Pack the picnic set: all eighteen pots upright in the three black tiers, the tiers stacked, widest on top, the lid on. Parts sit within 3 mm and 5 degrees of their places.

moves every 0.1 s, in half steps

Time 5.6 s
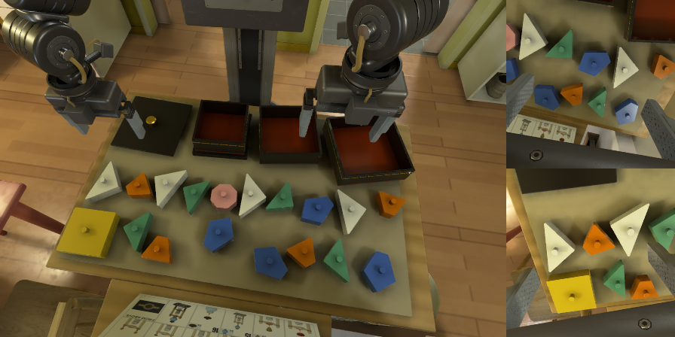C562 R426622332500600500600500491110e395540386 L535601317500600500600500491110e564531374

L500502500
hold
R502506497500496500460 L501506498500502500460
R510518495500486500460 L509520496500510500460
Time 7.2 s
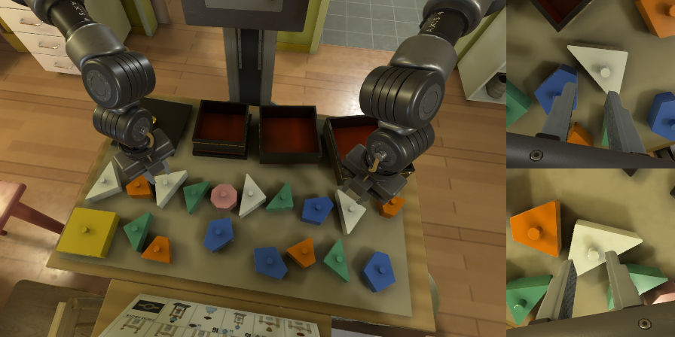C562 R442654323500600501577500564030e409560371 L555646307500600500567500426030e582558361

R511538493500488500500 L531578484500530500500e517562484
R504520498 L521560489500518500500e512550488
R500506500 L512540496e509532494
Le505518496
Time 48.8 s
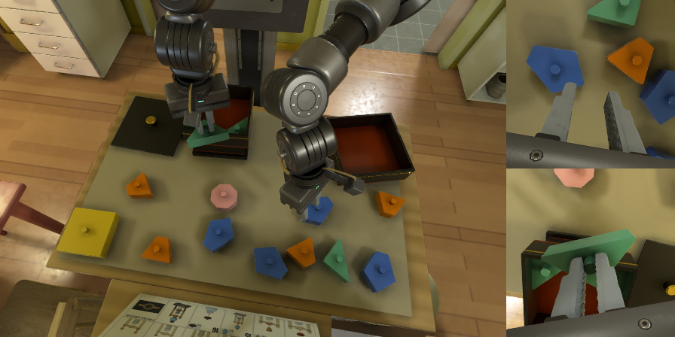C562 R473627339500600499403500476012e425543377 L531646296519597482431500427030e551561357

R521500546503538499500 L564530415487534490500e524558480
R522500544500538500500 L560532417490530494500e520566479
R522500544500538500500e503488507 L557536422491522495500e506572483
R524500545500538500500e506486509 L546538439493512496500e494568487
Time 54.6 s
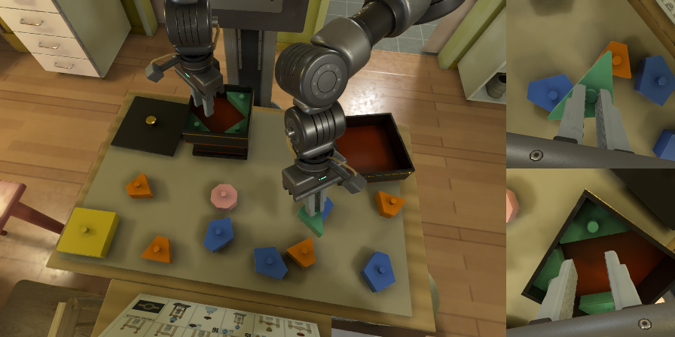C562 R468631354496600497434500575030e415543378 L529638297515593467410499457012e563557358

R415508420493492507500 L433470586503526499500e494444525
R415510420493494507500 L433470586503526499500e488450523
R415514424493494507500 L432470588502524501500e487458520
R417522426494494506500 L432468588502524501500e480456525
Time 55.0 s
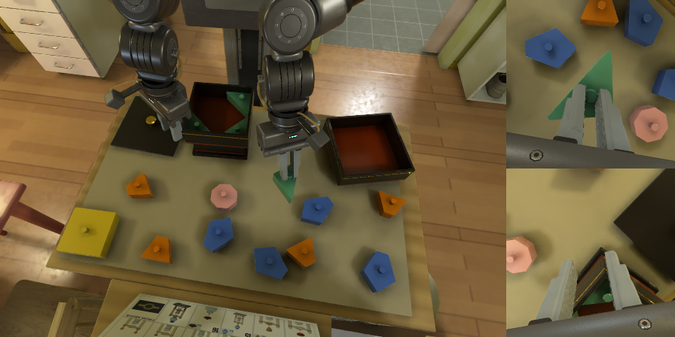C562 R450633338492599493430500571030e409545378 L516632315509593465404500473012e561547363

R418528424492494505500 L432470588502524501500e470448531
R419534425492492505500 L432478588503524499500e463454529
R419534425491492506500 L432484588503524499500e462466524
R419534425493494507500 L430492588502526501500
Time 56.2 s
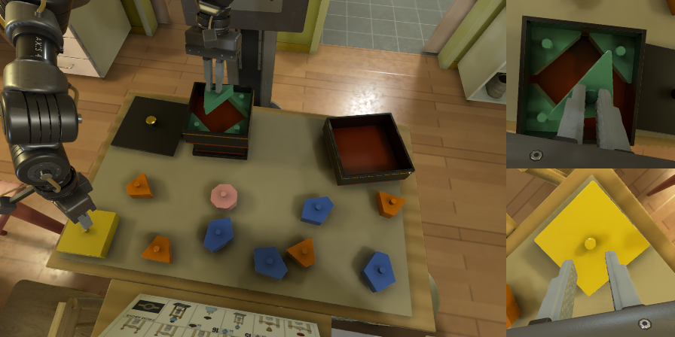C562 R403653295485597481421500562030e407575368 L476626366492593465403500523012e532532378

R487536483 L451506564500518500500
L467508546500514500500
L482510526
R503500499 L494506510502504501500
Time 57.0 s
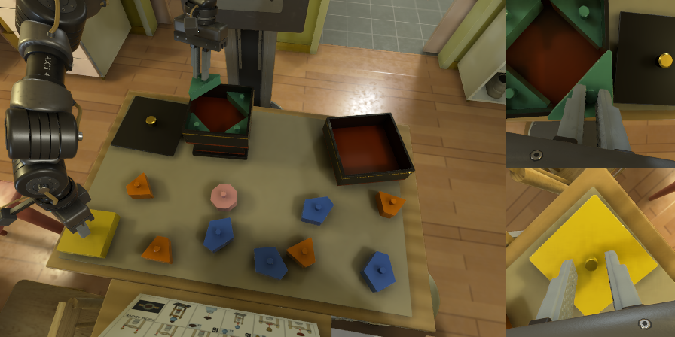C562 R400659291484597480421500561030e408580366 L466628378487594467406500535012e524533381

R502506501 L501508498
R503516499 L506518494
R501520498 L506530494
R501518498 L502534497
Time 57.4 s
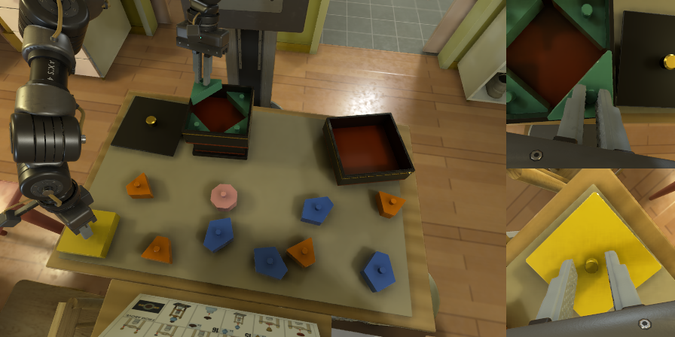C562 R400661291484597480421500562030e409582366 L467632378487594467406500535012e524535379

R500512500 L500536500
L499530502
L499526502
L500526504
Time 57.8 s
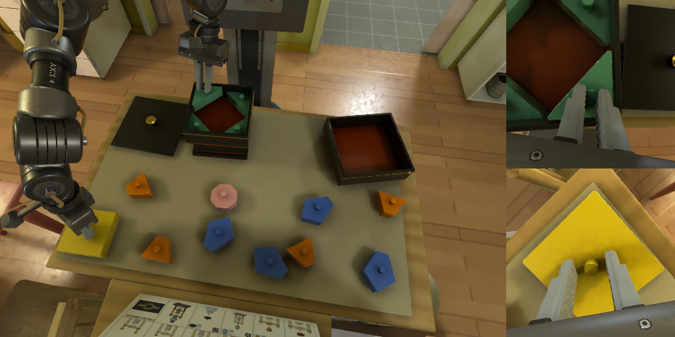C562 R400663291484597480421500562030e409583366 L467639378488594467406500535012e521539377

L498522503e485510502
L497520505
L498516503
L499514502
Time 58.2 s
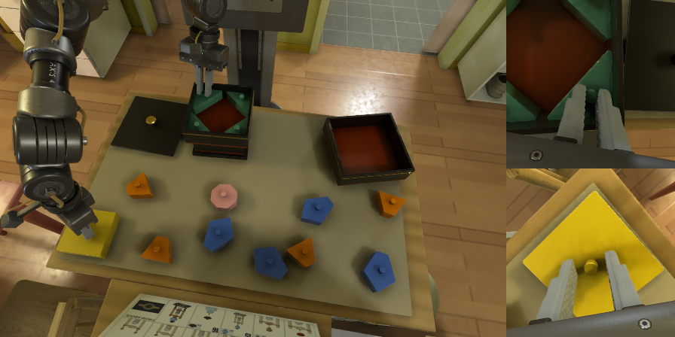C562 R400663291484597480421500562030e409583366 L466643378488594467406500535012e518542377

L500508500
hold
hold
L500500500
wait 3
R500500500499500502479 L500500500500500500510
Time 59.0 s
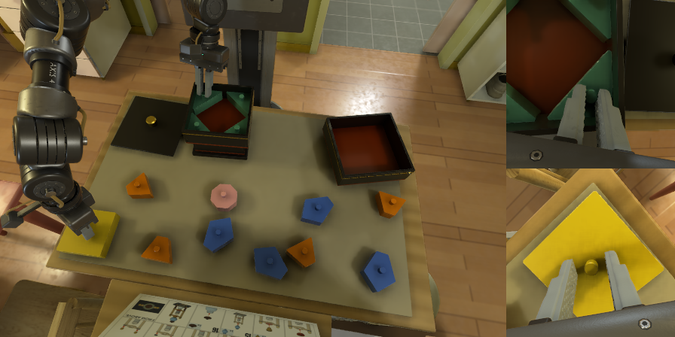C562 R400663291484597480421500562030e409583366 L466643378487594467406500535012e518542377

L500500500500500500506
hold
hold
hold
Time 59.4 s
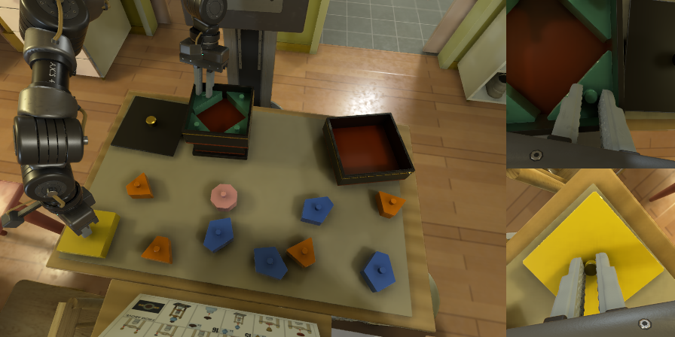C562 R400663291484596479421500561012e408582366 L466644378488594467406500535018e518542377

hold
R503496502501502498496 L500496500
R507486507501504498500 L500482500
R513472513500506500500 L502464501
R523450524499510502500 L506442501
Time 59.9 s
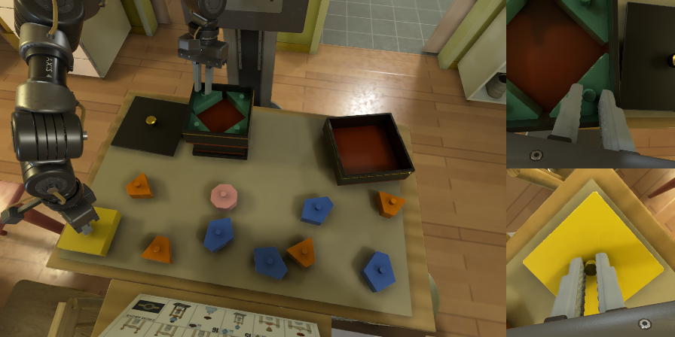C562 R402660293483597480423500564012e408580366 L466639378488594467406500535018e519540378

R535432535500514500500 L514432497
R551424547500518500500 L534446486500502500500
R562426556500520500500e487432520 L558472474500504500504
R571436564500520500500e498422522 L580494462504512498500
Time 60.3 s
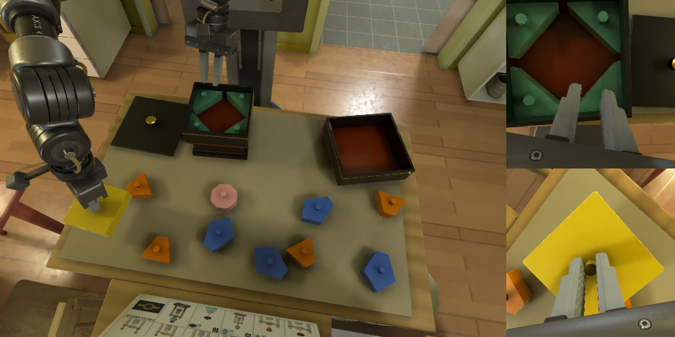C562 R410647301481596481431500572012e404568370 L472630376487594467407500536021e530533378

R575446569501520498500e511420523 L593506456507520497500
R577452573503520499500e521426522 L597510456508526495500
R578454576503520499500e531430522 L597510456508530495500
R578452576502522501500e538432523 L594508457508530495500
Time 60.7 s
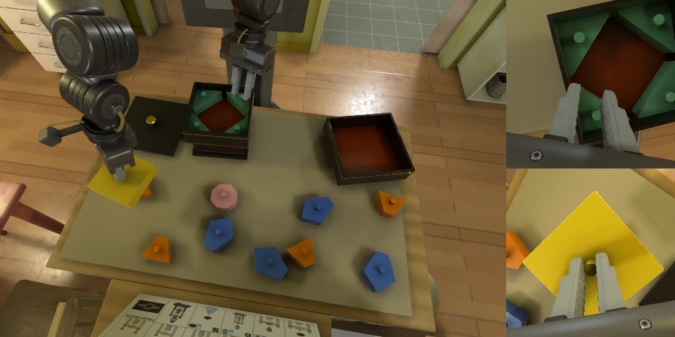C562 R427636317479597485443500582012e407553375 L494631365484596475416500554022e554536370

R578454576500522500500e544432527 L597510456509532494500
R581456575501522498500e547438526 L597512456509532494500
R581464578503520499500e552442527 L595516455509532494500
R581476578503520499500e553454521 L594518457507532493500
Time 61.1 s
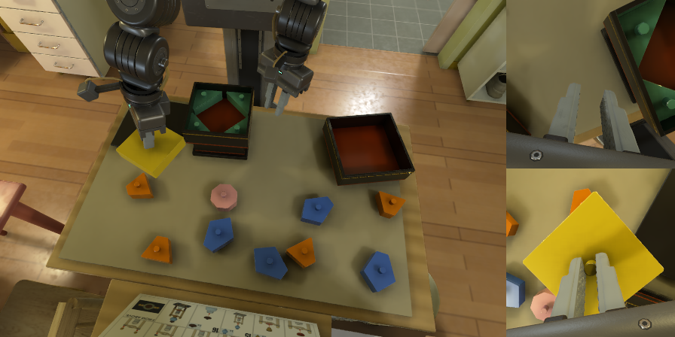C562 R444627332477597488455500589012e416540380 L514634356484598485430499571022e580543368

R583486579500522500500e553466516 L594520457506532490500
R585494580501522498500e558470517 L593520456505532491500
R584498582503520499500e559476515 L593520456505532491500
R584500582503520499500e559486510 L594522457505532491500
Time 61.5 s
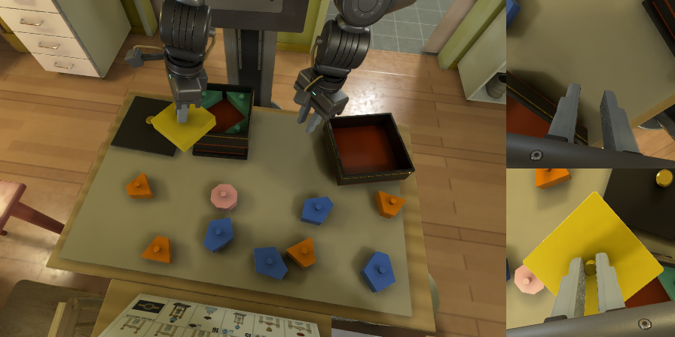C562 R460626349476597492469500595012e427534383 L533639347487599493448499585022e596550370

R585500580500520500500 L594522457505532489500
R577502573500520500500e558492509 L593520456504532490500e534510514
R565504563501516498500e556486516 L593518456502532489500
R546508544503512499500e542492512 L593518456502534489500
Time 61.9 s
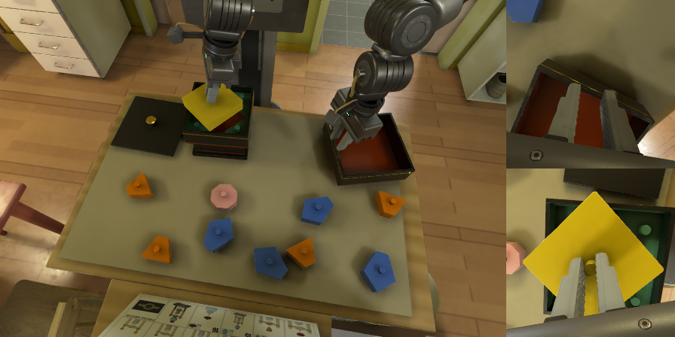C562 R475627362475597494481501598012e439531386 L552643338493600498468500595022e605552373

R527510526503508499500e525502501 L592520458502532489500
R511508509 L593522456502530489500
L593524456501526491500e521524501
R499500502 L582528461500518493500e523536497
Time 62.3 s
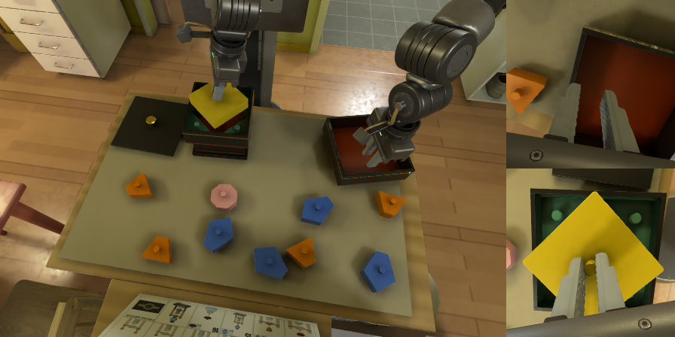C562 R477629364475597496484500599012e442532386 L571648329498600500487499599022e609556374

L567534471500510496500
L541536483499504497500
L517532492
L501518498
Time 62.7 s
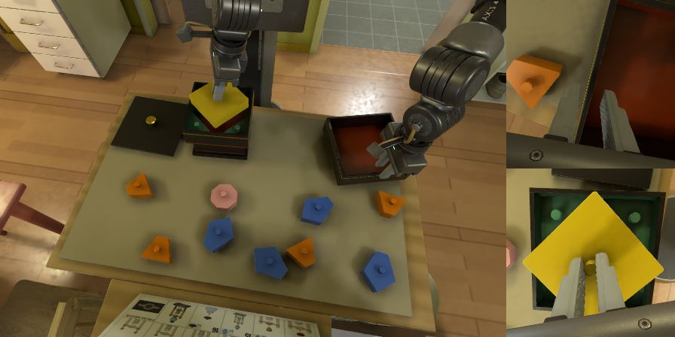C562 R477629364475597496483500599012e441532386 L579655326500600500490499600022e611562373

L498506499
hold
hold
R500500500 L499502502
R500510500499500502500 L499508502
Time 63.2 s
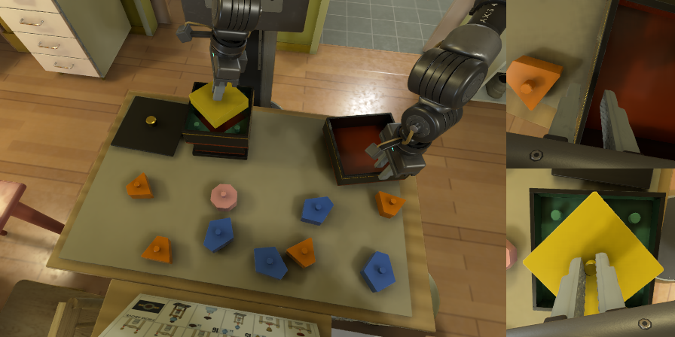C562 R477629364475597496484500599012e442532386 L579655326500600500490500600022e611562373

R499520502 L499516502
R499530502 L500528500e505522496
R500534500 L500536500e509536494
R500532500 L500538500e507538493
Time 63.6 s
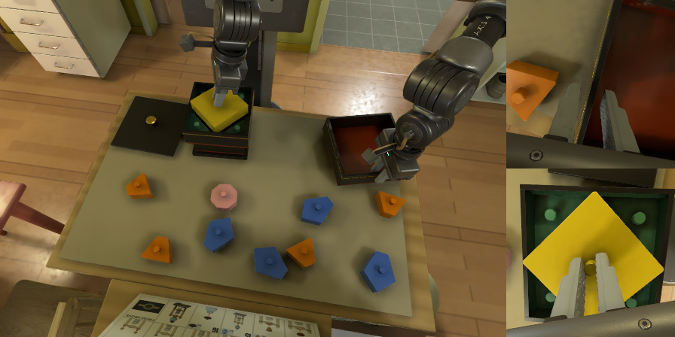C562 R477634365474597496484500599012e443535383 L578660326500600500490500600022e612567372

R500528500 L502534501
R499524502 L502528501
R499524502 L500518500
R499522502 L500508500
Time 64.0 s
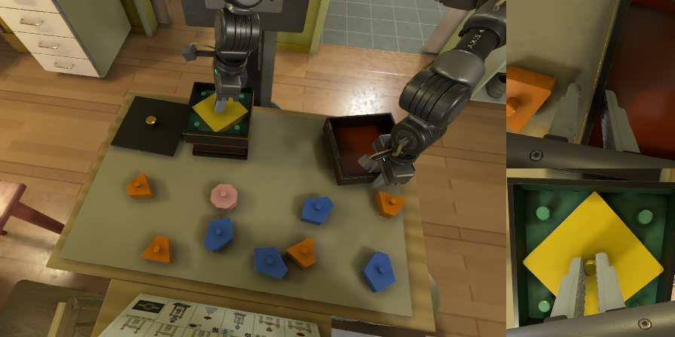C562 R477641365474597496483500599012e443539381 L579666326500600500490500600022e612571371

R500518500
R500514500 L499500502
R499510502500502500500
R499506502
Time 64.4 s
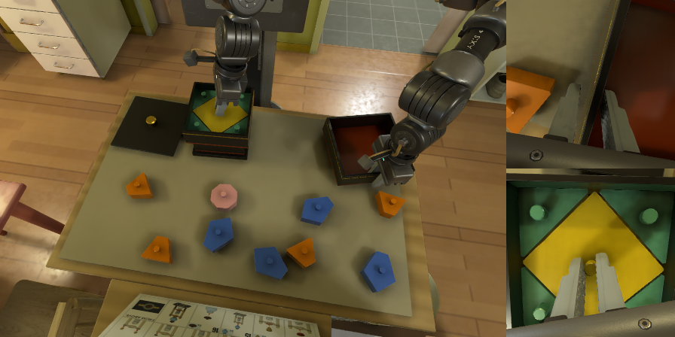C562 R477644365474597496484500599012e444542379 L579666326500600500490500600022e612571371

hold
hold
R500498500
L500500500
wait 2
R499500502500500500510 L500500500500500500478
R499500502500500500506
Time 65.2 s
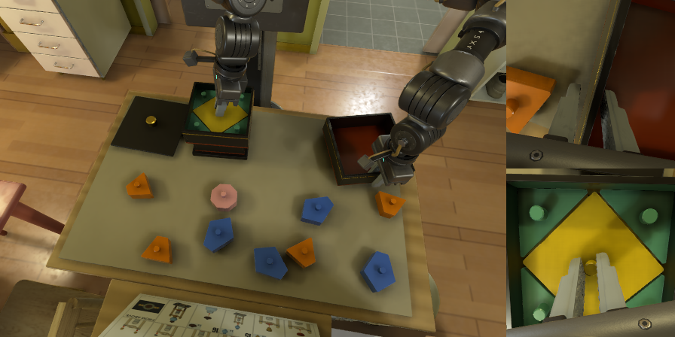C562 R477644365474597496484500599021e444542379 L579667326500600500490500600022e612571371

hold
hold
hold
hold
R500492500 L499494502
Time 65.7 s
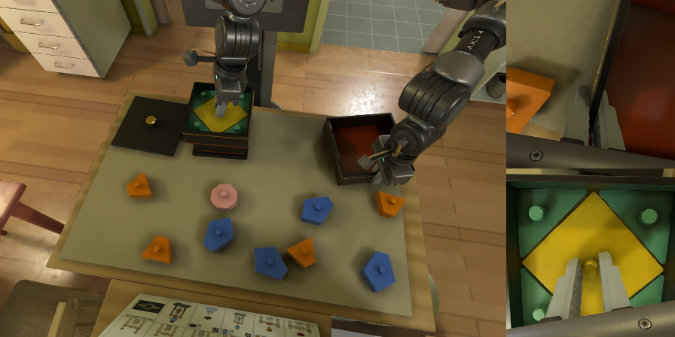C562 R477644365474597496484500599018e444542379 L579667326500600500490500600005e612572371

R500476500 L499482502
R500454500 L499462502
R498432499 L496438502
R488426493 L485422502
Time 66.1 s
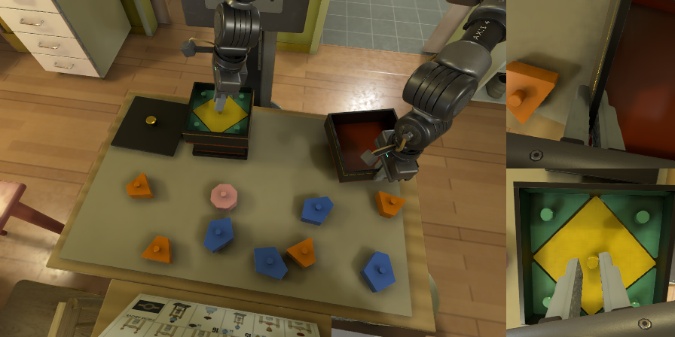C562 R477636364474597496484500599018e442537382 L579660326500600500490500600005e613568372

R471446478 L463420508
R450476460500500496511 L438428509
R431500441501500491500e435500495 L417442513503504499500
R418512431502500489500 L403450513503506499500
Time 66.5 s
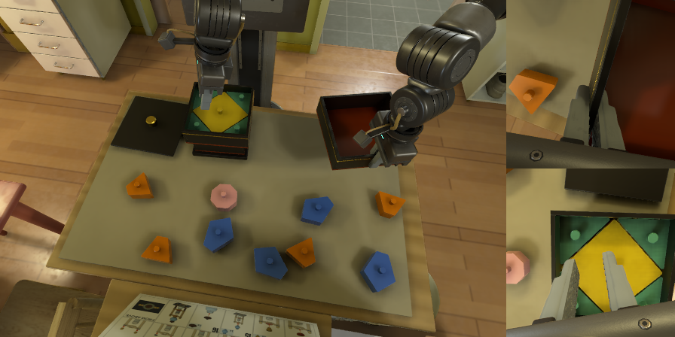C562 R468629357477597496484500599029e433533384 L568645328500600500491500600005e607559372

R413514428502500489500 L399454516502508501500e434450485
R415518429501500487500 L400452518502506501500e429444489
R418526431501500487500 L400452518500508500500e426452490
R420536435501498487500 L398456517500508500500e427466488
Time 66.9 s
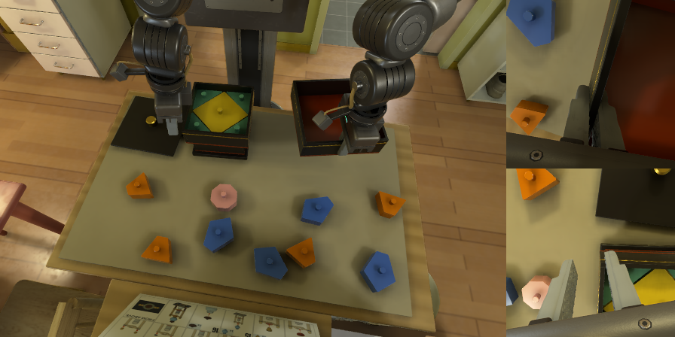C562 R451633342486599498484500599029e417538381 L547636331500600500496500600005e593550369

R425550435501498487500e432558477 L398462517502508501500e426472487
R428558437501500487500e431574472 L396470516502506501500
R429564440500502488500e438584471 L394480517502506501500
R431566444500500488500e453576478 L391490518502506501500
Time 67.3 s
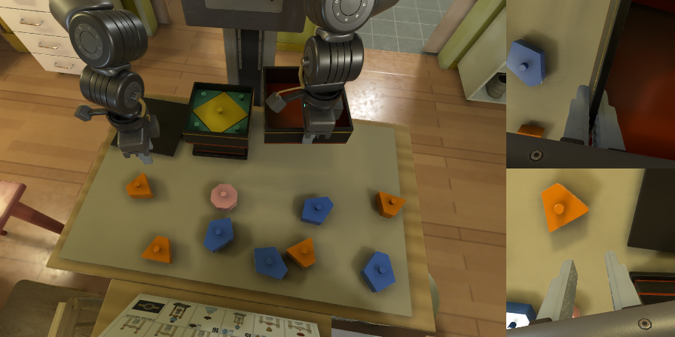C562 R436644329495600500484499599029e404551376 L526630334500600500500500600005e577545366

R440568449501500491500e463576480 L390496519502508501500
R454564460499500495500e476568481 L391498520502508501500
R476554478499500497500 L392498519500508500500
R491538492 L392498519500506500500
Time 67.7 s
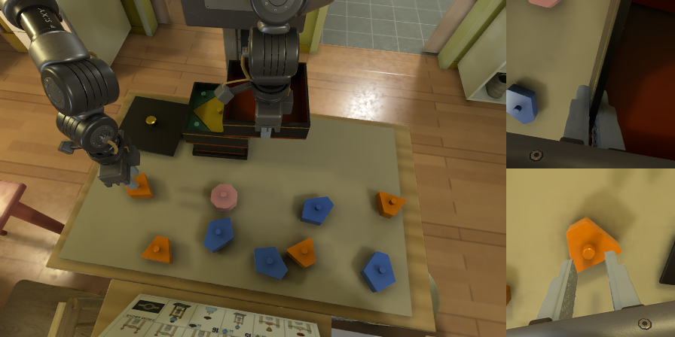C562 R426657321500600500484500599029e399565373 L503630338500600500505500600005e558545364

R500518500 L392498519500506500500
L397500519502506501500
L408502516
L427506512
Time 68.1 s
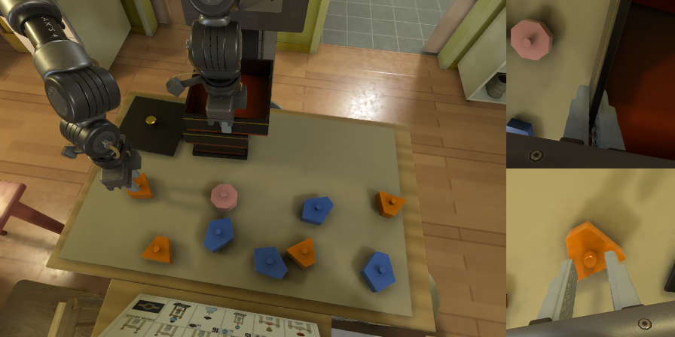C562 R426660321500600500484500599029e398567372 L482630341500600500509500600005e538547366

L455512508500502500500
L479514504
L493508503
hold
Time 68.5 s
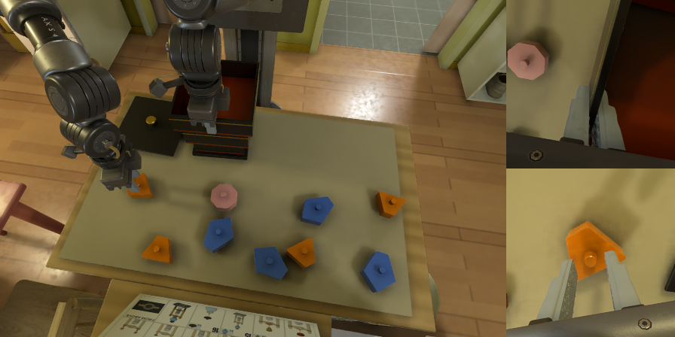C562 R426659321500600500484500599029e398567372 L476633342500600499510501600005e532549366

L501498503503500499500
hold
hold
R500508500 L501506498
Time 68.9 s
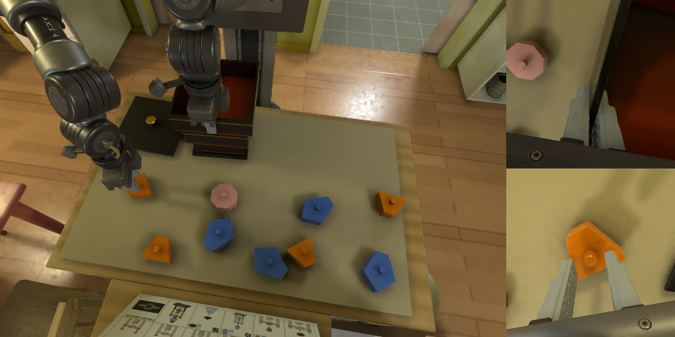C562 R426659321500600500484500599029e398567372 L476633342500600500510500600005e532549367

R500516500 L501512498
R500520500500502500500 L500514500503500499500
R500518500 L501512503
R502510501 L501510503
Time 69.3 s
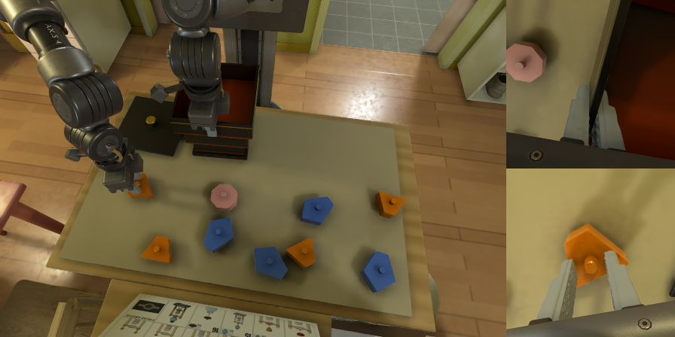C562 R426663321500600500485500599029e398569371 L476635342501600501510499600005e531551366

L502508501
hold
hold
R500500500
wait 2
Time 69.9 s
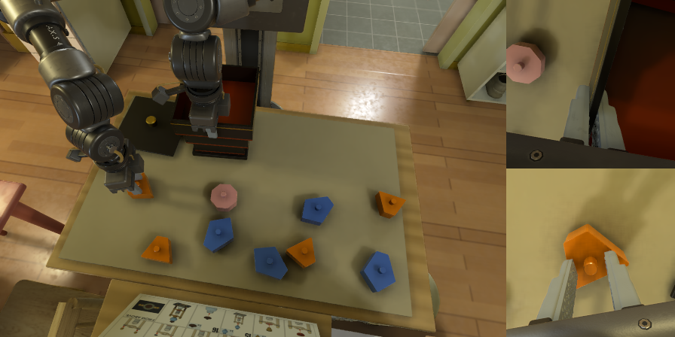C562 R426663321500600500485500599029e398569371 L476636342500600501510499600005e532551365

R500500500500500500479 L500502500500500500515
hold
hold
hold
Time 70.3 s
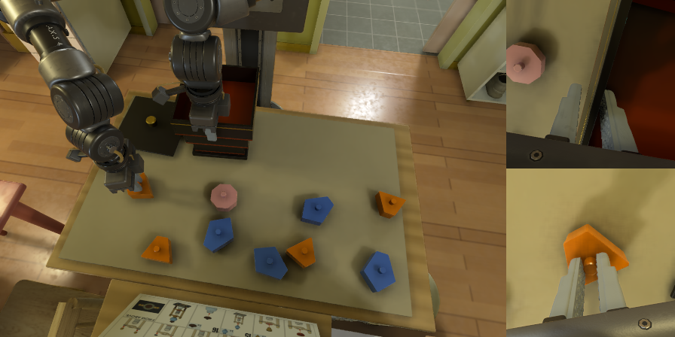C562 R426663321500600500485500599012e398569371 L476637342500600501510499600020e532552365

hold
hold
R503494502 L502490501
R507482504500502500500 L502472501
R515462509500506500500 L500444500
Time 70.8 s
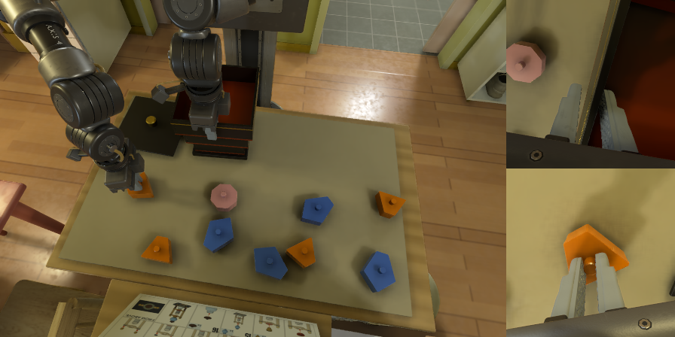C562 R426663321500600500485500599012e398569372 L476636342500600501510499600020e532550366

R523444516500508500500 L499418502e492436540
R530426520500510500500 L505412499
R535410524500512500500 L517424492
R539404524500514500500 L535456474500496500500
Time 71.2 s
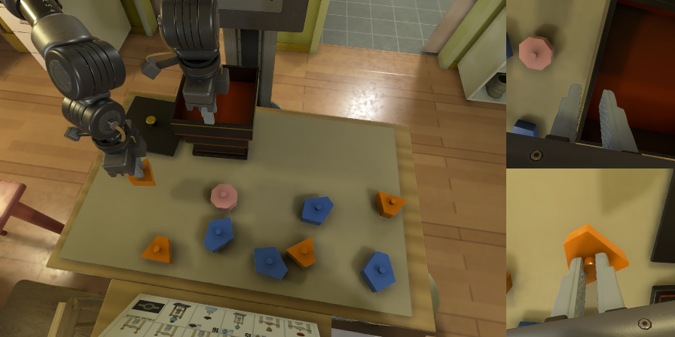C562 R431651324500600500491500600012e399560374 L476620342500600500510500600020e532539373

R542402523502514501500e520436521 L557490453501490503500
R544402524502516501500e531426526 L574514440501484505510
R544402524500516500500e533424530 L580526439500476507500
R544406527500514500500e536426534 L579528440499470509500
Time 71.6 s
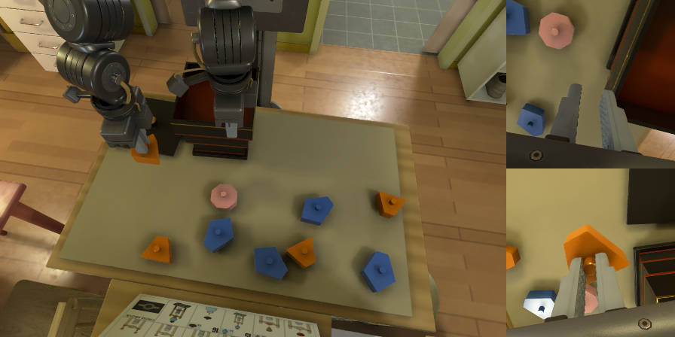C562 R440628330500600500503500600012e404546379 L490619331497600501499499600024e543540369

R548412532500514500500e540430534 L576528441498466511500
R559434538501514498500e536450525 L572530443498464511500
R572460544501514498500e533468515 L572532441495464511500
R584482551500512500500e539472512 L572532441495466511500
